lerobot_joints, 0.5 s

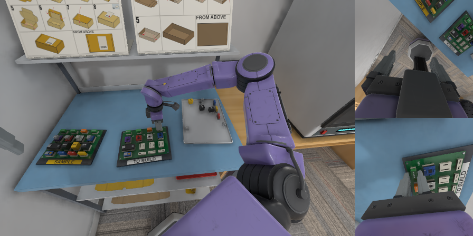R joints 121 43 50 102 86 82 140, 510 -212 53, 0 0 -100, -90 44 0, 22. L joints 152 43 54 100 -8 -118 84, 442 210 309, 0 0 -100, 0 -100 0, 94. Torso joints 656. Base. Head -35 48. Camera 115 -46 571, 55 -39 -74, -58 -82 0
{"right_j1.pos": 120.7, "right_j2.pos": 42.7, "right_j3.pos": 50.1, "right_j4.pos": 101.7, "right_j5.pos": 85.7, "right_j6.pos": 82.0, "right_j7.pos": 140.3, "right_grip.pos": 23, "left_j1.pos": 152.5, "left_j2.pos": 43.2, "left_j3.pos": 53.7, "left_j4.pos": 100.3, "left_j5.pos": -7.8, "left_j6.pos": -117.5, "left_j7.pos": 84.3, "left_grip.pos": 100, "t1.pos": 656.1, "forward.pos": 0.0, "left.pos": 0.0, "turn_left.pos": 0.0, "pan.pos": -35.3, "tilt.pos": 47.8}

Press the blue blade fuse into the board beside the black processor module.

{"right_j1.pos": 128.6, "right_j2.pos": 55.2, "right_j3.pos": 42.9, "right_j4.pos": 102.0, "right_j5.pos": 83.0, "right_j6.pos": 86.7, "right_j7.pos": 107.6, "right_grip.pos": 23, "left_j1.pos": 152.5, "left_j2.pos": 43.3, "left_j3.pos": 53.7, "left_j4.pos": 100.3, "left_j5.pos": -7.9, "left_j6.pos": -117.5, "left_j7.pos": 84.3, "left_grip.pos": 100, "t1.pos": 656.1, "forward.pos": 0.0, "left.pos": 0.1, "turn_left.pos": 0.0, "pan.pos": -35.3, "tilt.pos": 47.8}
